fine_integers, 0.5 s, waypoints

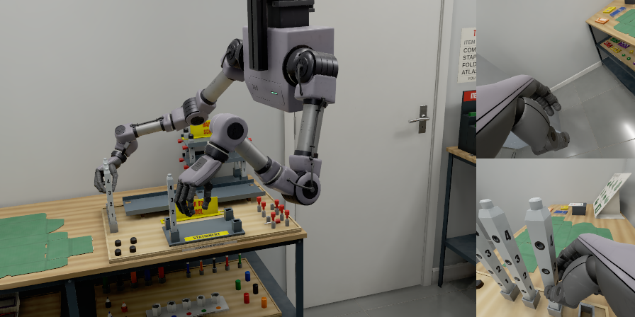R 511 -512 975, 13 63 -77, 98 -20 0, 15, tips 15 29 124, 21 59 126, 5 60 125, -11 40 65, -27 38 59. L 480 310 1185, 0 0 -100, -100 0 0, 38, tips 15 -21 124, 23 -73 125, 5 -73 125, -13 -74 122, -34 -74 109. Base. Camera 978 1534 1738, -43 -85 -31, -88 47 -4
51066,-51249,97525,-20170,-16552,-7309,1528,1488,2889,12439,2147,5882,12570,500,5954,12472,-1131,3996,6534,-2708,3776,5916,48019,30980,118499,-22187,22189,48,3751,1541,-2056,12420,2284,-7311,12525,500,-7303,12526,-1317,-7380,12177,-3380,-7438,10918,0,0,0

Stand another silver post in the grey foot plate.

50936,-51217,101304,-20108,-16475,-7325,28,1988,6789,10639,1943,3648,11593,500,4248,11567,-1136,3996,6008,-2713,3777,5457,48016,30977,118502,-22213,22214,-1,3769,1538,-2000,12441,2282,-7304,12544,500,-7364,12534,-1360,-7407,12175,-3382,-7421,10918,-6,-8,-2
